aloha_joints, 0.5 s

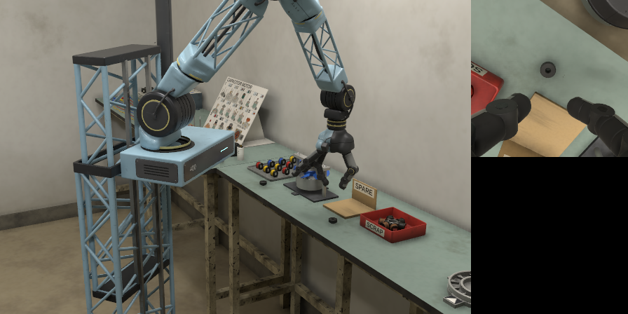R joints -3 35 38 124 -40 33 -101, 492 302 146, 0 1 -100, -99 15 0, 36, tips 0 -31 176, 30 124 157, 0 28 178, -30 122 159. Torso joints 562. Base. Camera 969 -1486 793, -40 87 -30, 91 42 -1
[-0.049, 0.617, 0.669, 2.167, -0.701, 0.579, -1.755, 0.24, 0.000, -0.031, 0.176, 0.030, 0.124, 0.157, 0.000, 0.028, 0.178, -0.030, 0.122, 0.159, 0.562, 0.000, 0.000, 0.000]

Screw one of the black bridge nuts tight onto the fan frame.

[-0.127, 0.690, 0.571, 2.169, -0.794, 0.495, -1.677, 0.24, 0.000, -0.032, 0.176, 0.030, 0.125, 0.157, 0.000, 0.029, 0.178, -0.030, 0.124, 0.157, 0.562, 0.000, 0.000, 0.000]
